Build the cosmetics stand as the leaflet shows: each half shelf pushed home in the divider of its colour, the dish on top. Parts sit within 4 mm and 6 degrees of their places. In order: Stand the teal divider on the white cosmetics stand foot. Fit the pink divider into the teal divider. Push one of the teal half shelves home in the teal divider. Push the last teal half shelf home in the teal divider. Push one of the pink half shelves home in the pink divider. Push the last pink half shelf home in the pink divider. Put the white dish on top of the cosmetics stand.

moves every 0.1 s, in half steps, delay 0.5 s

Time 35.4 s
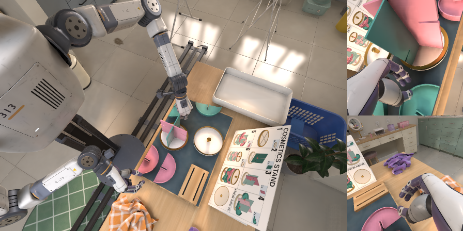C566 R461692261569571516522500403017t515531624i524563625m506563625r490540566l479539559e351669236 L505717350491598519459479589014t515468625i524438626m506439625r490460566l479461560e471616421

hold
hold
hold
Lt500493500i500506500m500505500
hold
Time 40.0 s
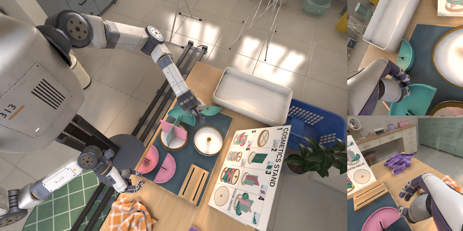C566 R461692261569571516522500403017t515531624i524563625m506563625r490540566l479539559e351669236 L523709344476597496419478445000t514460624i523446625m506445625r490457556l478459551e473638403

L493498492503502495500
L491500487
L493500487
L495500488
L495500488
L495500488
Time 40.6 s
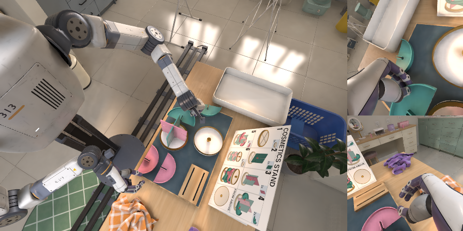C566 R461692261569571516522500403017t515531624i524563625m506563625r490540566l479539559e351669236 L523709344477597496419479445000t514460624i524446626m506445625r490457556l478459551e473639403

L495500488
L495500488
L493500487
L493500487
L493500487
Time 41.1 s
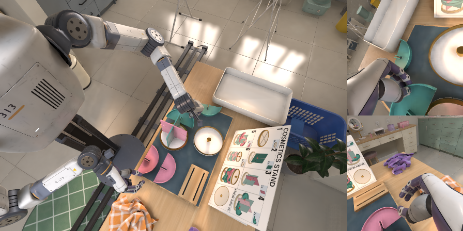C566 R461692261569571516522500403017t515531624i524563625m506563625r490540566l479539559e351669236 L521710341478598497418480446000t514460624i524446626m506445625r490457556l478459551e473640401

L495500488
L495498488
L495498488
L495500488
L495500488
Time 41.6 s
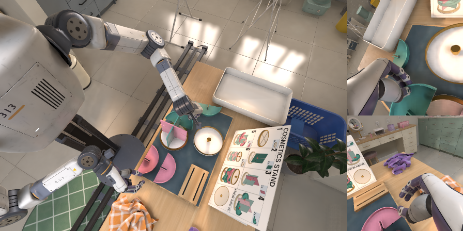C566 R461692261569571516522500403017t515531624i524563625m506563625r490540566l479539559e351669236 L520710338478598497418480446000t514460624i524446626m506445625r490457556l478459551e473641399

L495502488
L495502488
L494502490
L494500490
L493500487
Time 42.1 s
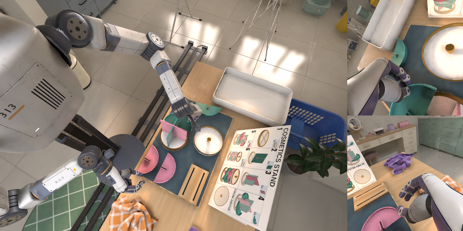C566 R461692261569571516522500403017t515531624i524563625m506563625r490540566l479539559e351669236 L519709336478598497418480446000t514460624i524446626m506445625r490457556l478459551e473643397

L493500487502500501500
L493500487
L495500488
L495500488
L495500488
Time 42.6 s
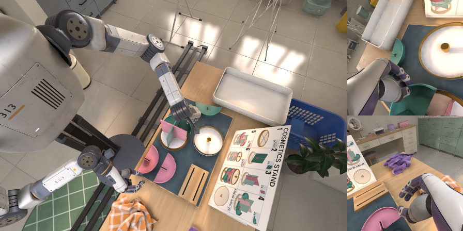C566 R461692261569571516522500403017t515531624i524563625m506563625r490540566l479539559e351669236 L517710333478598497419480446000t514460624i524446626m506445625r490457556l478459551e473644396

L495500488
L495498488
L495498488
L495500488
L496500491
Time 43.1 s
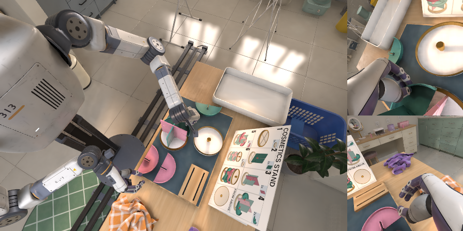C566 R461692261569571516522500403017t515531624i524563625m506563625r490540566l479539559e351669236 L516710330478598498419480445000t514460624i524446626m506445625r490457556l478459551e473645393

L496500494
hold
hold
hold
Lt501496499i499502499m500502499
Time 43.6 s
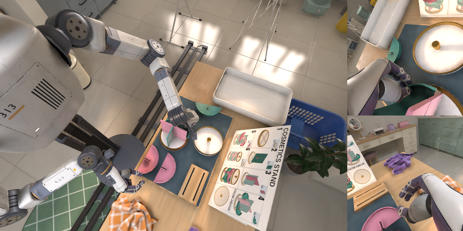C566 R461692261569571516522500403017t515531624i524563625m506563625r490540566l479539559e351669236 L515710328478598498419480445000t514460624i524446626m506445625r490457556l478459551e473646391

Lt500499500i500501500m500501500
Lt500502500i500498500m500498500
Lt500504500i500496500m500496500
L500500500t500507500i500492500m500493500r500501502l500501502
Lt501506500i500494500r500503503l500501504
Lm500498500r500501505l500501503
Lr500501503l501501505
Lm501501500r500500502
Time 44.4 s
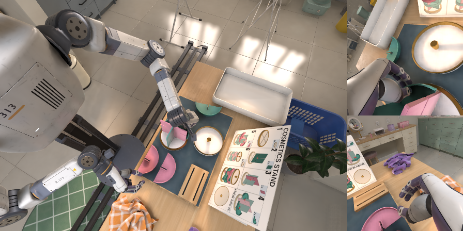C566 R461692261569571516522500403017t515531624i524563625m506563625r490540566l479539559e351669236 L514710327478598498419480445004t514462625i524444626m506443625r490457556l478459551e473646391

Li500501500r500500502l501501504
Lr500500502l500500502
Lr500500502
L502488501r500500502
L504470502r500500502e512484508
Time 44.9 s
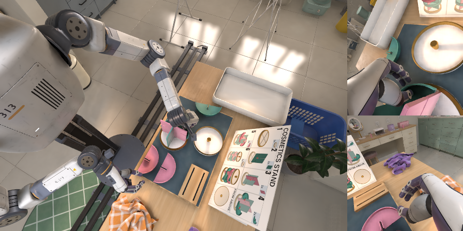C566 R461692261569571516522500403017t515531624i524563625m506563625r490540566l479539559e351669236 L514710327478598498419480445015t515468625i524438626m506438626r490459561l479461557e473646391

L520466510498512499500r500500502
L541482521498530499500
L562508532498546499500
L571528536498556499500
L571538536496562500500r500501501
L570540535496564500500
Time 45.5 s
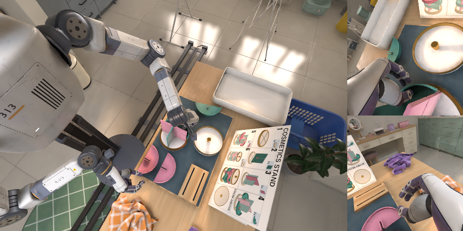C566 R461692261569571516522500403017t515531624i524563625m506563625r490540566l479539559e351669236 L515706327478598498418480446014t515468625i524439626m507439626r490459565l478461559e475644392

L568536534494564499500
L564532532494566499500
L562526533496568500500
L558520532496566500500
L556512531496566500500
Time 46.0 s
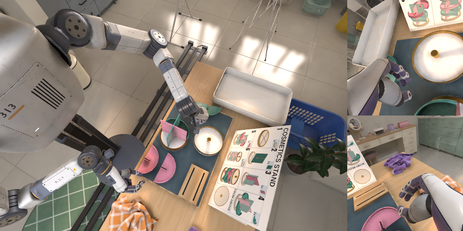C566 R461692261569571516522500403017t515531624i524563625m506563625r490540566l479539559e351669236 L529710335478598505404479483014t515468625i524439626m507439626r490460566l478461559e476637400

L551504528496566500500
L546494525497566501500
L540486523496564503500
L535482520496562503500
L531480518496562503500
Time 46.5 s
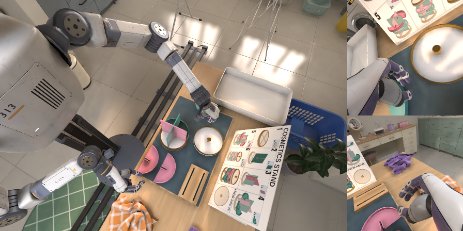C566 R461692261569571516522500403017t515531624i524563625m506563625r490540566l479539559e351669236 L544717342482598512409479535014t515468625i524439626m507439626r490460566l478461559e479632401

L524488514497556501500
L518502513499544502500
L511514510499530502500
L505518507
L501514503500506500500
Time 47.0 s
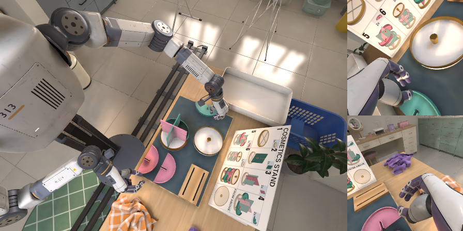C566 R461692261569571516522500403017t515531624i524563625m506563625r490540566l479539559e351669236 L554714348488598517439479576014t515468625i524439626m507439626r490460566l478461559e484629397

hold
hold
hold
L499516502
L498532504
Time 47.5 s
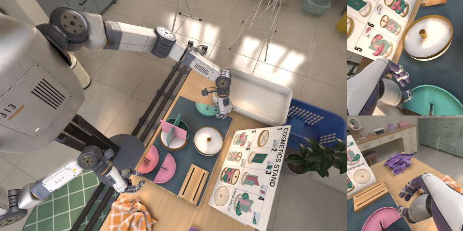C566 R461692261569571516522500403017t515531624i524563625m506563625r490540566l479539559e351669236 L558716351491598519462480590014t515468625i524439626m507439626r490460566l478461559e486631391

L497542505
L500536504
L500528504
L499518502
hold
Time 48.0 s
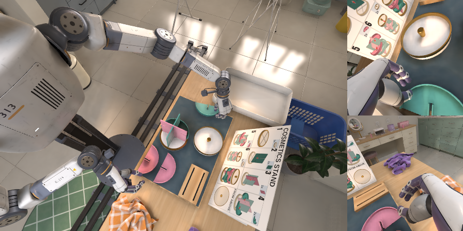C566 R461692261569571516522500403017t515531624i524563625m506563625r490540566l479539559e351669236 L557719351492598519462479590014t515468625i524439626m507439626r490460566l478461559e486633389

hold
hold
Lt500494500i500506500m500506500
hold
Lt500494500i499507500m500506500
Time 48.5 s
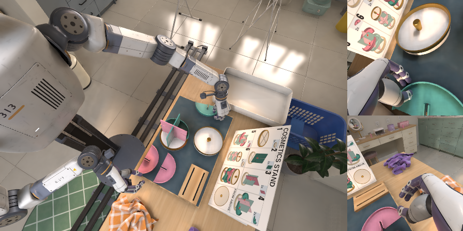C566 R461692261569571516522500403017t515531624i524563625m506563625r490540566l479539559e351669236 L557725352492598519462479590014t515468625i524439626m507439626r490460566l478461559e486635385

Lt500495500i499507500m500506500
L500498500t500495500m500503500
L500488500499496502500t500497499i500502499m499502499
L502476501496492504500t501491497i499503498m499504497r500499498l501500499e504484518
L502468501495490506500t501487494i499505497m499506496r500500497l501500497
L504468502495490506500t502487495r500500497
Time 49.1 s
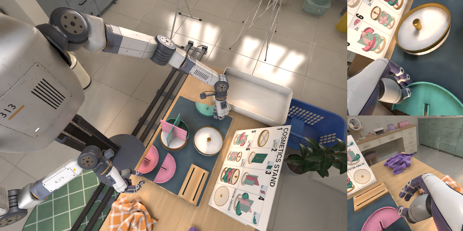C566 R461692261569571516522500403017t515531624i524563625m506563625r490540566l479539559e351669236 L557725352492598519462479590001t515462625i524446626m507445626r490460566l478461559e486635385

L502476501t501486495i498507497m500506497r500500497l501500497
L502484501498496504500i498507498r500500497
L500492500499498502500r500500497l500500498
L500496500t501487496r500500497l500500498
hold
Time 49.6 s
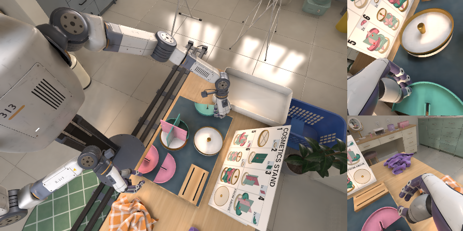C566 R461692261569571516522500403017t515531624i524563625m506563625r490540566l479539559e351669236 L557720352488598516458480589000t515461624i524447625m506446625r490460564l479461557e486633389

Lm499506498r500499497l500499498
hold
L501494494
L503484481500502500500t501486495r499499499l500499499
L506476456499504502500
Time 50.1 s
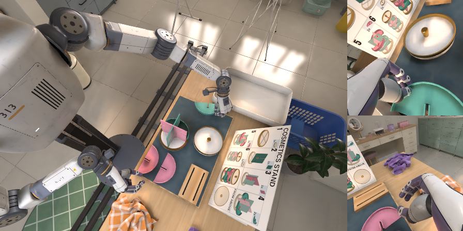C566 R461692261569571516522500403017t515531624i524563625m506563625r490540566l479539559e351669236 L558718352486598515456481588000t515461625i524448626m507447625r491460560l479460554e487632390

L508474430499506502500
L509478406499508502500t501487495r500499499l500499499
L509482397501508503500
L508484390501508503500
L504484390501508503500
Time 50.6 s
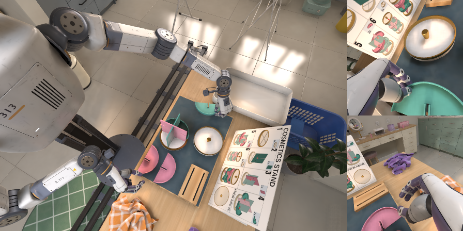C566 R461692261569571516522500403017t515531624i524563625m506563625r490540566l479539559e351669236 L558716349486598515457481588000t515461625i524448626m506447626r490459557l478459552e487631389

L492482386499510502500
L482480385500510500500
L471480385500510500500e509494451
L458480387501508503500e508494457
L449478392499508502500e506498465
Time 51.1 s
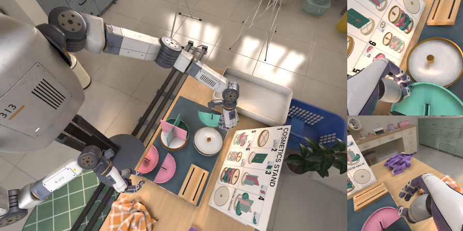C566 R461692261569571516522500403017t515531624i524563625m506563625r490540566l479539559e351669236 L560711325485598515463480591000t515461624i524448626m506447626r490458556l478458551e493631374

L439480395499508502500e502500474
L430480400499508502500
L422482407501508503500
L411486415501508503500
L403492426499508502500
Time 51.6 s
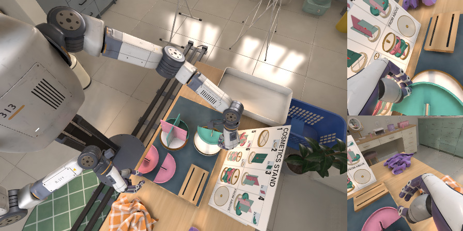C566 R461692261569571516522500403017t515531624i524563625m506563625r490540566l479539559e351669236 L552707299485597517470480593000t515461624i524448626m506447626r490458556l478458551e495630362

L396500445499508502500
L388506464499508502500
L384512486501506503500e488516532
L385518505501506503500
L390522518500506504500
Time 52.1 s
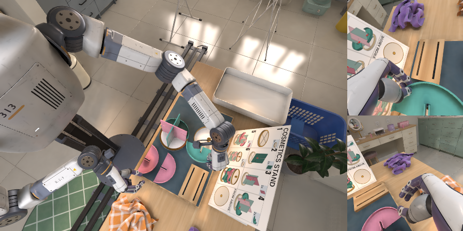C566 R461692261569571516522500403017t515531624i524563625m506563625r490540566l479539559e351669236 L533703277485597518477479595000t515461624i524448626m506447626r490458556l478458551e494632358

L394524527
L408522532501504503500
L428516536499504502500
L459510533
L484506528
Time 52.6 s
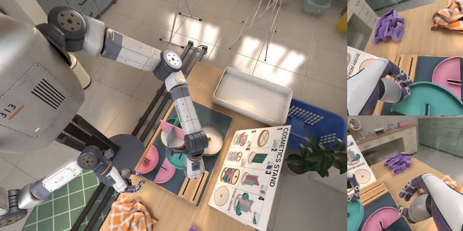C566 R461692261569571516522500403017t515531624i524563625m506563625r490540566l479539559e351669236 L506706274485597518483479596000t515461624i524448626m506447626r490458556l478458551e490636366

L499502515
L503502508502500501500
L502500501
hold
hold
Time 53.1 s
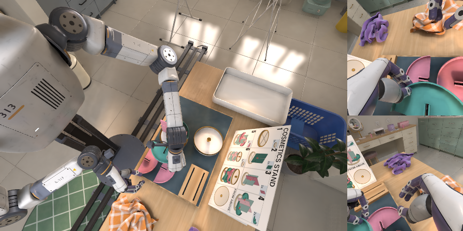C566 R461692261569571516522500403017t515531624i524563625m506563625r490540566l479539559e351669236 L492709282484597518485480597000t515461624i524448626m506447626r490458556l478458551e487639376

L501498503498502499500
L502498505496502496500
L502498510
L504500511496500498500
L505500512
L507500513
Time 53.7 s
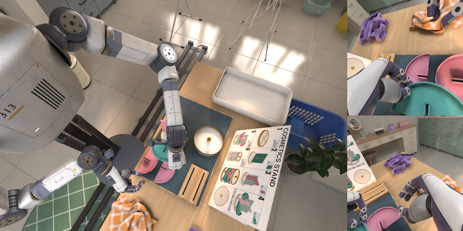C566 R461692261569571516522500403017t515531624i524563625m506563625r490540566l479539559e351669236 L492710283484597519485479597000t515461624i524448626m506447626r490458556l478458551e487639376

L505500512t500487495m500505497r500499499
L505500512
L505500512
L507498513
L505500512
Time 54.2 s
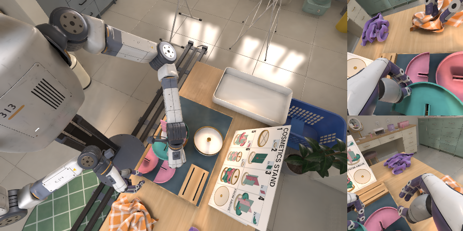C566 R461692261569571516522500403017t515531624i524563625m506563625r490540566l479539559e351669236 L493709285486598516486482597000t515461624i524448626m506447626r490458556l478458551e486638380

L505500512
L505500512
L507498513
L505500512
L505500512
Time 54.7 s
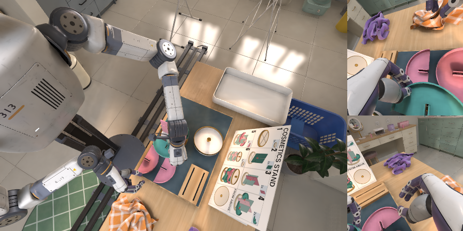C566 R461692261569571516522500403017t515531624i524563625m506563625r490540566l479539559e351669236 L494709288486598516486482597000t515461624i524448626m507447625r490457556l478458551e486637382

L505500512
L506500510e504490509
L505500512
L505500512
L505502512
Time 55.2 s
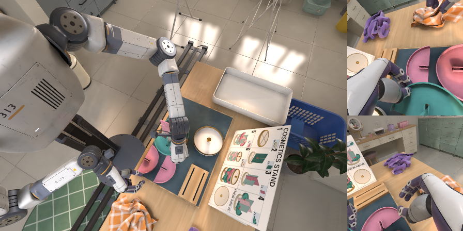C566 R461692261569571516522500403017t515531624i524563625m506563625r490540566l479539559e351669236 L496710290486598516486482597000t515461624i524448626m507447625r490457556l478458551e486636384

L505502512i498507497m499504498
L507500513
L505500512
L505500512
L505500512
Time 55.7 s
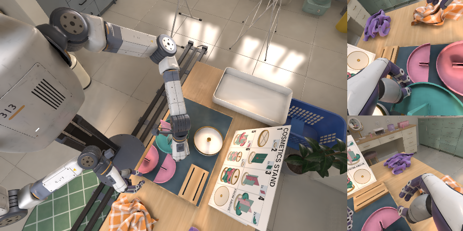C566 R461692261569571516522500403017t515531624i524563625m506563625r490540566l479539559e351669236 L497710293486598516485482597000t515461624i524448626m507447625r490457556l478458551e486635386

L507500513
L505500512
L505500512
L505498512
L505498512
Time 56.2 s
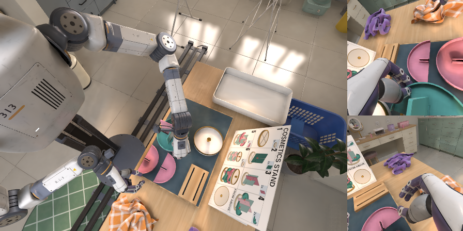C566 R461692261569571516522500403017t515531624i524563625m506563625r490540566l479539559e351669236 L498710296486598516485482597000t514461624i523448625m506446625r490457556l478458551e486634388

L506500510
L504500509
hold
hold
hold
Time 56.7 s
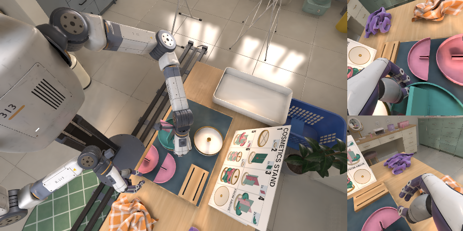C566 R461692261569571516522500403017t515531624i524563625m506563625r490540566l479539559e351669236 L500710299486598516485482597000t514461624i523448625m506446625r490457556l478458551e486633390

R503500490500496500500 Lt500493498i499504499m500502499
R505500480500490500500 Lt501500500i500500501m500501500
R510500467500482500500 Lt500502500i500498500m500498500
R511500461500476500500 Lt500504500i500496499m500496500
R513500448500470500500 L500500500t500507500i501490500m500493500r500501502l500501501
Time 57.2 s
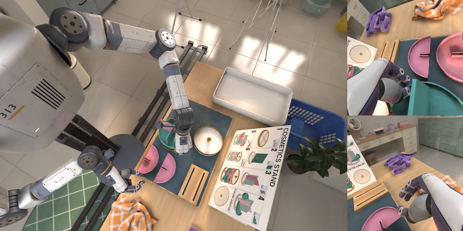C566 R461692261569571516522500403017t515531624i524563625m506563625r490540566l479539559e351669236 L501710300486598516485482597000t514461624i524448626m506446625r490457556l478458551e485633391

R515500440500468500500 L500496500t500505500i500491499m500494500r500502506l501503503
R517500435500464500500e501438391 L499482497i500496500m500497500r500501504l501502506
R518498433500464500500e506432395 L498468490500498500500r500503504l501502505
R517498439500468500500e507432407 L486468470499490497500r500501505l500500502
R513500448500472500500 L468484448502482496500l500500502
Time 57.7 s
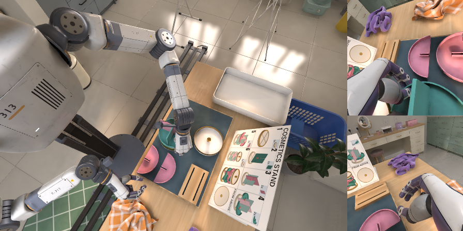C566 R463692254566571526537500407017t515531624i524563625m506563625r490540566l479539559e350664224 L501710300486598516486482597008t515465624i524442626m506442625r490457556l478458551e485633391

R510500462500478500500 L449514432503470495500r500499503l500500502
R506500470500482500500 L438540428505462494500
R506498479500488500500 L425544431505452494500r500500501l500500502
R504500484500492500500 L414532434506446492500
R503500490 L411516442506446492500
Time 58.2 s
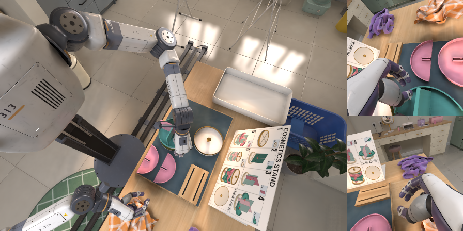C566 R467692240557571542560500420017t515531624i524563625m506563625r490540566l479539559e351650201 L498705295486598515480482596015t515468624i524438626m506439625r490460564l479461557e486633389

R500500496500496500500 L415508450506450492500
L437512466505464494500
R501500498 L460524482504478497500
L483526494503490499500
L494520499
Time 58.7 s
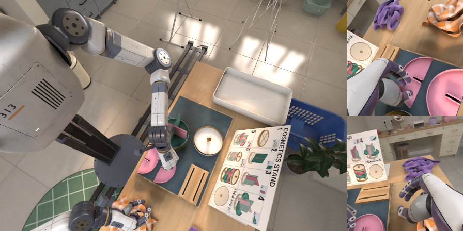C566 R468692235552571548567500426017t515531624i524563625m506563625r490540566l479539559e352644195 L480712280485598515445479581015t515468624i524438626m506439625r490460566l478461560e478649375

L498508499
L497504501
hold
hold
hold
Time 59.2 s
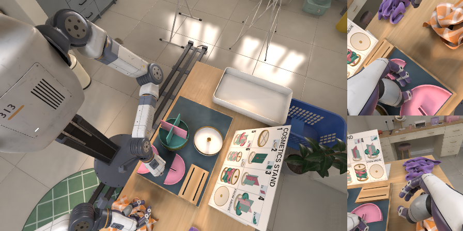C566 R468692235551571548568500427017t515531624i524563625m506563625r490540566l479539559e352643195 L471716275485598515431479569015t515468624i524438626m506439625r490460566l478461560e471656368

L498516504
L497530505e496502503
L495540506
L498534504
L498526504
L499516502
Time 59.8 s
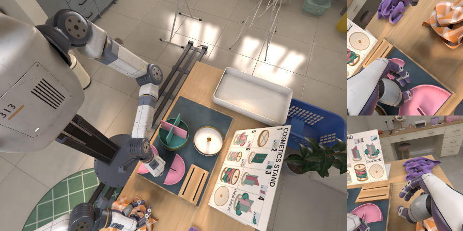C566 R468692235552571548568500427017t515531624i524563625m506563625r490540566l479539559e352643195 L471717275485598515431479569015t515468624i524438626m506439625r490460566l478461560e470657368

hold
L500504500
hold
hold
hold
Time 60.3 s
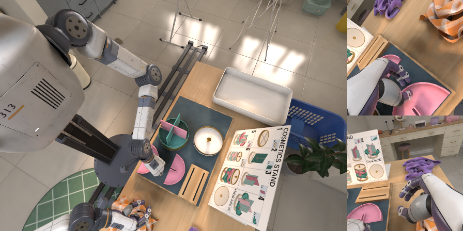C566 R468692235551571548568500427017t515531624i524563625m506563625r490540566l479539559e352643195 L470724276485598515431479569015t515468624i524438626m506439625r490460566l478461560e469658368

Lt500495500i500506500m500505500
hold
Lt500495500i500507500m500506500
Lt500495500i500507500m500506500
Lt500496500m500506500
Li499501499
